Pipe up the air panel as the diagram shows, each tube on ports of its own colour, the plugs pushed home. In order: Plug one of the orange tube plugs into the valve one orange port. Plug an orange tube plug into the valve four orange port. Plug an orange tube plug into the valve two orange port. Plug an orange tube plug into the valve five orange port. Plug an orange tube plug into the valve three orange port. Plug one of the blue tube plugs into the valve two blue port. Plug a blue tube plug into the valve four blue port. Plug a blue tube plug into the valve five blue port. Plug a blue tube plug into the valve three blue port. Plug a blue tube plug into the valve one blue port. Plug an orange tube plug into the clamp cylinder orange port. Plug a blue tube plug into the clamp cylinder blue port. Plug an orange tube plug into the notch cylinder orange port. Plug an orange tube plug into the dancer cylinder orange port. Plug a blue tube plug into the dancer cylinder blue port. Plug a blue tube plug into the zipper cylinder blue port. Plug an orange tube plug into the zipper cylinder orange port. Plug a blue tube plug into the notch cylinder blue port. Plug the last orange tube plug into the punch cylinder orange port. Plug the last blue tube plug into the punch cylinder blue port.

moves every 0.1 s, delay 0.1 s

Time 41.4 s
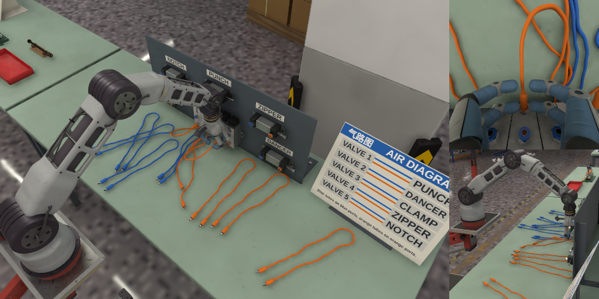C548 R487756494504600505425500566015t519484631i518515630m482516630r482484630e425645436

R483483479500517500500
R479481472500525500500
R479483466499532500500
R484486462499539500500
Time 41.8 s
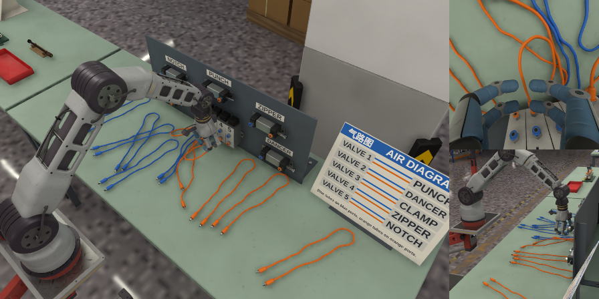C548 R479749484506600504449500586014t519485631i518515630m482516630r482484631e419634430

R492489459500544500500
R498492457500549500500
R502494456499551500500
R504496455499553501500
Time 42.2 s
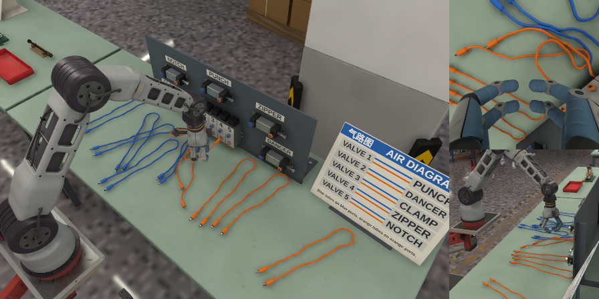C548 R476744463507600499525500597014t519485631i518515630m482516630r482484631e413623418

R505496455499553500500
R505495456499553500500
R505495456499553500500
R505496455499553500500
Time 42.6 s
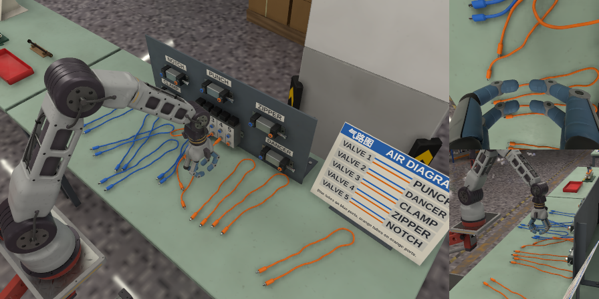C548 R478742443504600494587500549014t519485631i518515630m482516630r482484631e414619409

R505495456499553500500
R505495456499553500500
R505495458499550500500
R504496464499542500500
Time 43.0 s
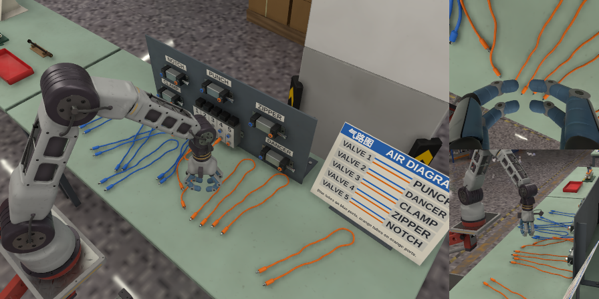C548 R480740426499600493598500481014t519485631i518515630m482516630r482484631e414617402

R503498472499533500500
R502499483499520500500
R501499493499509500500
R500499498499503500500
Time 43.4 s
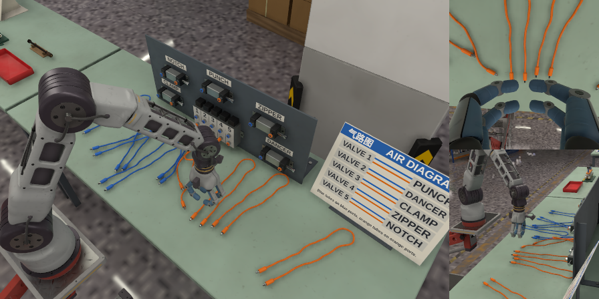C548 R480739416495600493582500442014t519485631i518515630m482516630r482484631e415616396

hold
R500500500500500500500
hold
R500501500
R500504500
R500509500
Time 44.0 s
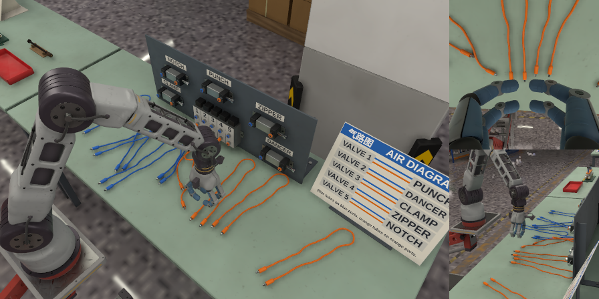C548 R480740415495600493581500441014t519485631i518515630m482516630r482484631e415616396

R501523500
R501538499500501500500
R501548499
R501548499
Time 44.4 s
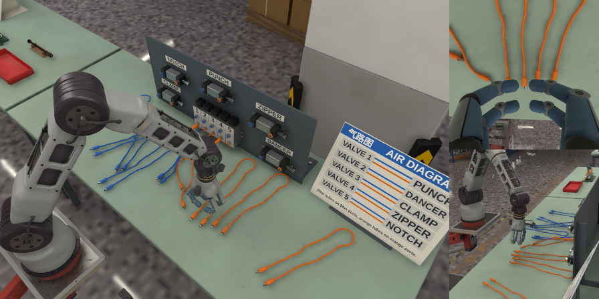C548 R481754415495600493581500441014t519485631i518515630m482516630r482484631e424622399

R500541499
R500531499
R500521500
R500513500
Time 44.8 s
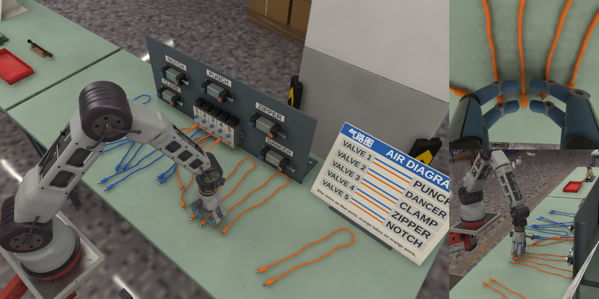C548 R481769415495600493581500441014t519485631i518515630m482516630r482484631e432630401

R500507500
hold
hold
Rm500501502
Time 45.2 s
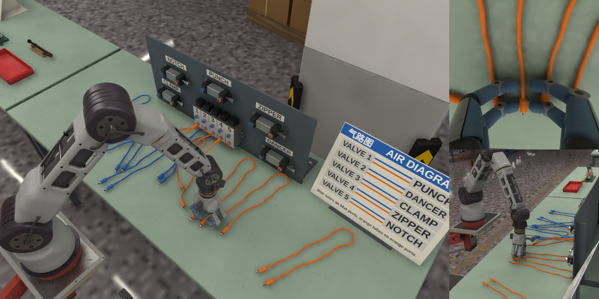C548 R481770415496600493581499441014t519485631i518515630m482515629r482484631e432630402

hold
Ri500501501
R500503500
Rm500502502
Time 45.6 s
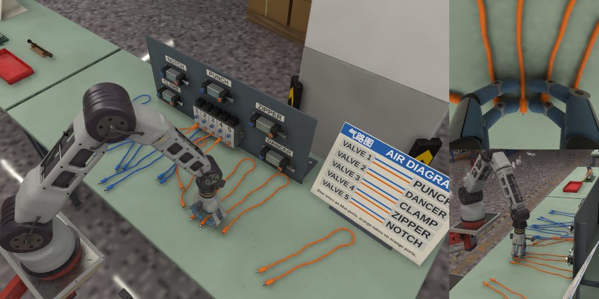C548 R481770415496600492581499441014t519485631i518515630m482514630r482484631e432630402

Rr500501500
Rt500504500i500497501m500498501r500504500
Rt500501499i500499500m500499500r500502499
Rt500504497i500494497m500494497r500507496
Rt500507495i500489493m500489494r500511493
Rt500509495i500486492m500487493r500513492
